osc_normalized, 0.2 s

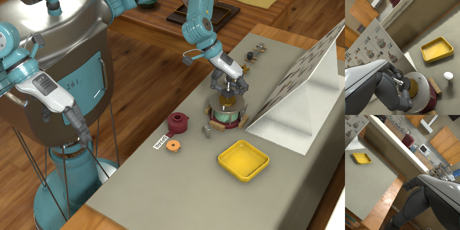R 433 -305 316, 0 0 -100, 100 0 0, 96, tips 15 -12 123, 21 106 124, 4 106 125. L 567 197 110, 0 0 -100, -98 -21 0, 20, tips 16 -22 106, 17 -71 107, 6 -44 67. Base. Camera 993 -702 944, -42 60 -68, 83 55 -3

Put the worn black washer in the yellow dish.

[0.000, 0.000, 0.000, 0.000, 0.000, 0.000, -1.00, 0.000, 0.000, 0.000, 0.000, 0.000, 0.000, 0.000, 0.000, 0.000, -0.001, 0.000, 0.136, 0.000, 0.000, 0.000, 0.88, 0.000, 0.000, 0.000, 0.000, 0.000, 0.000, 0.000, 0.000, -0.006, 0.000, 0.000, 0.000]
